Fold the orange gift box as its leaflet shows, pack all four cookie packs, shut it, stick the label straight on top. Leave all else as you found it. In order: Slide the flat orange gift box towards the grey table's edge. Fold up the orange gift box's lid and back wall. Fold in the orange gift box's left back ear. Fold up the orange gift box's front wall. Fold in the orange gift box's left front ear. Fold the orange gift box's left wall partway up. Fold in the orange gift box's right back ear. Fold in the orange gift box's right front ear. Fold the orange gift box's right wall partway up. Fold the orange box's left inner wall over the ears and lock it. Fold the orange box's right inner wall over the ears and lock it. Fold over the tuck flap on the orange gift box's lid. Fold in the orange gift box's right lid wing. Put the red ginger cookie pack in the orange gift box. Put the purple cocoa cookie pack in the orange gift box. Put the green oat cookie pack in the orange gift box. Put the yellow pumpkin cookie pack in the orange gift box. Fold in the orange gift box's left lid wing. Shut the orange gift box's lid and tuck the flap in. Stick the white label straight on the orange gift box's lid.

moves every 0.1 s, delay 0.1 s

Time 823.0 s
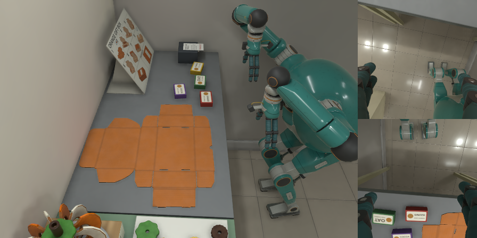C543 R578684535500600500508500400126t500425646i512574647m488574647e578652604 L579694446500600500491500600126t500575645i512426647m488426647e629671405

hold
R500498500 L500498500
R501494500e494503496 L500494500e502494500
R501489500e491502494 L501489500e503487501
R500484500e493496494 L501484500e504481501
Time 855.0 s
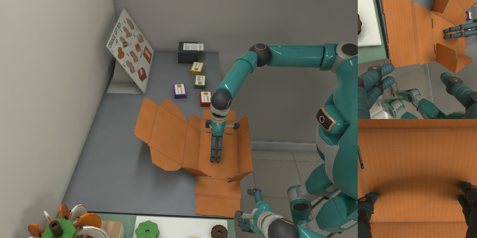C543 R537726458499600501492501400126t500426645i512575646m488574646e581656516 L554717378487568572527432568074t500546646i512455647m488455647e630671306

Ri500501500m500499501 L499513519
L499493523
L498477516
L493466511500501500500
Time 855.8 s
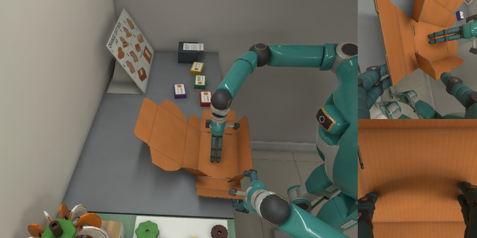C543 R537725458499600501492501400126t500426646i512575646m488574647e581656516 L550703391487568572529433568075t500546646i512453647m488455647e622671310

Rt500502500 L504466542
Rm500499500 L505475548i500503500
Rt500501500i500501500 L505483552
Ri500500501 L506496553i500503500
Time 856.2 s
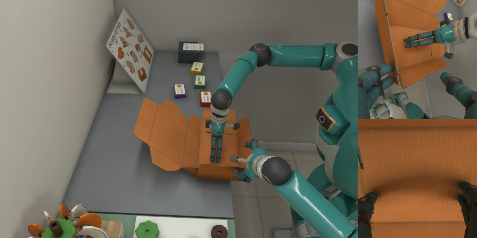C543 R537726458499600501492500400126t500425645i512575646m488574647e581656516 L552689410487568572529433568075t500546646i512453646m488454647e611667314

L506509553
L504514541501500499500i500501500
L501508521i500499500
Rt500502501i500500499
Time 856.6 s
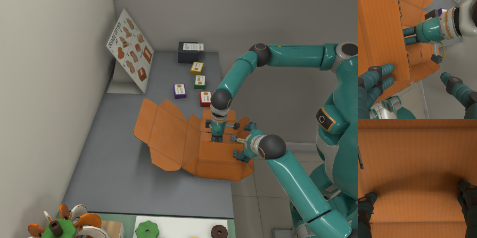C543 R537726458499600500492500400126t500425645i512575647m488574647e581656516 L555691429487568572528433568074t500546646i512456647m488454646e600670325

hold
hold
Rt500503502
hold
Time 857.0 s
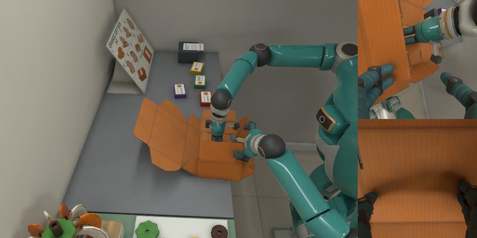C543 R537726458499600500492500400126t500425645i512574646m488574647e581656516 L555691429487568572528433568075t500546646i512455646m488454646e599671325

Ri500499500 L497495485
Rt500503501 L494487463
Ri500499501 L492490449500500500500
L492501445m500501501
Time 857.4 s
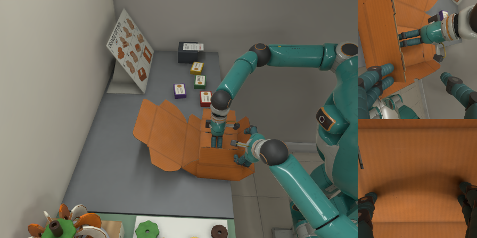C543 R537726458499600501492501400126t500425646i512574646m488574647e581656516 L553688419487568573528432568075t500546646i512455646m488454646e603668321

L492512445m500501500
R502512502 L492517446
L491505459499497498500
L490488477497493495500
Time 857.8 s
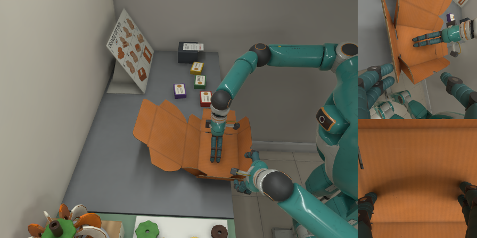C543 R537726458499600501492501400126t500425646i512575646m488574647e581656516 L551692395487568573528432568074t500546646i512454646m488455647e617666311

L487483501493484489500m500499500
L486490523490476483500
Ri500498501 L486495533488471480500
L488497534487469479500
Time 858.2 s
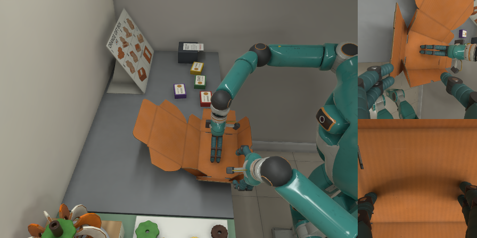C543 R537726458499600501492500400126t500425646i512575646m488574647e581656516 L546686398482578560496438578075t500546646i512454646m488455647e612659313

L491496532488468479500
L494495531488468479500
L496500531488467480500
L495507532489467481500
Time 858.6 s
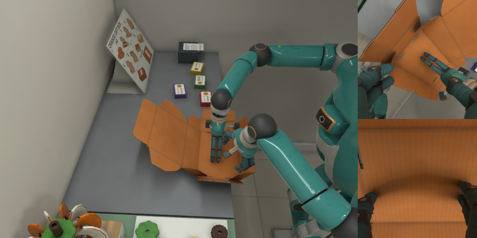C543 R537726458499600501492500400126t500425646i512575646m488574647e581656516 L543685411486592536443462573075t500546646i512454646m488454647e593653328

L492519531489466483500
L489529530489465486500
Ri500497501 L488536529490466488500
L488537526491469489500
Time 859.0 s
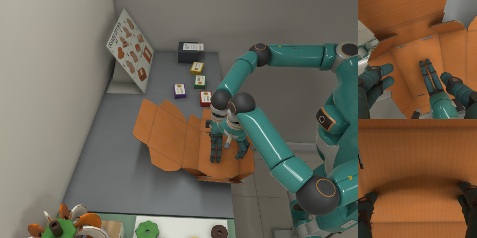C543 R537726458499600501492500400126t500425646i512575646m488574647e581656516 L539694423495599515408489537075t500546646i512454646m488454647e580652349

L491539518494478492500
L495540508497489497500
Rt500504501 L498542502500496499500
Rt500504502 L499541501
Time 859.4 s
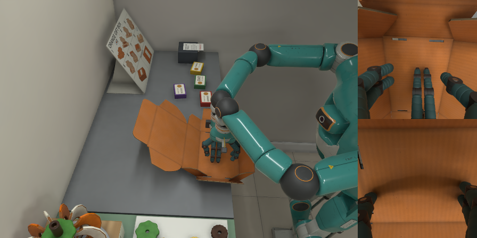C543 R537726458499600501492500400126t500425645i512574646m488574647e581656516 L537711429501600506401500511075t500546646i512454646m488454647e575658363

L499535500
L499525501
Ri500497502 L499517501
L499514501
